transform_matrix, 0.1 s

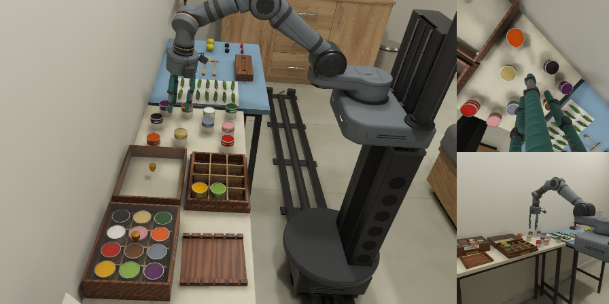R 700 11 115, 10 -2 -99, 99 -9 10, 55. Base. Camera 560 1183 802, -4 -80 -60, -100 -1 7
matrix: 0.096 0.990 0.103 0.700 0.995 -0.094 -0.022 0.011 -0.012 0.104 -0.994 0.115; gripper: 0.055
base: 0.000 0.000 0.000

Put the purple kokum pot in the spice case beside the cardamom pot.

matrix: 0.096 0.988 0.120 0.723 0.995 -0.094 -0.022 -0.039 -0.011 0.122 -0.993 0.115
